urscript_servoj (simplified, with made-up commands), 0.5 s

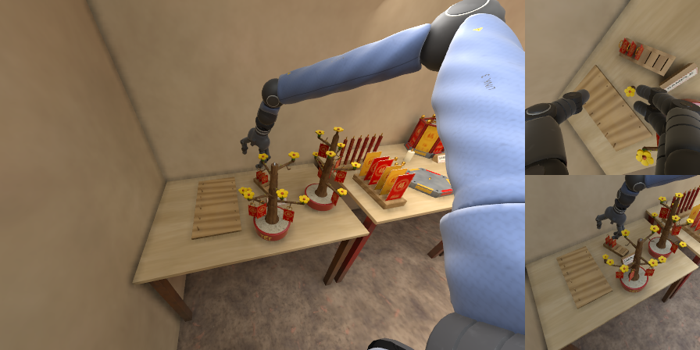R joints 121 32 -126 102 -48 5 -61, 890 -130 263, 36 19 -91, -67 -63 -40, 77, tips 0 -51 176, 15 49 178, -15 49 178. Torso joints 556. Base. Head -12 37. Camera 142 -23 725, 78 -16 -61, -21 -98 0
servoj([2.1134, 0.5660, -2.2030, 1.7884, -0.8326, 0.0934, -1.0716])
rq_move(126)
set_thumb([0.000, -0.051, 0.176])
set_index([0.015, 0.049, 0.178])
set_middle([-0.015, 0.049, 0.178])
set_torso([0.556])
set_base([0.000, 0.000, 0.0000])
set_head([-0.2107, 0.6447])

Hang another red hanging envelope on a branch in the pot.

servoj([1.9775, 0.6312, -2.2792, 1.7494, -0.7108, -0.0461, -1.9206])
rq_move(125)
set_base([0.000, 0.000, -0.0007])
set_head([-0.2087, 0.6451])
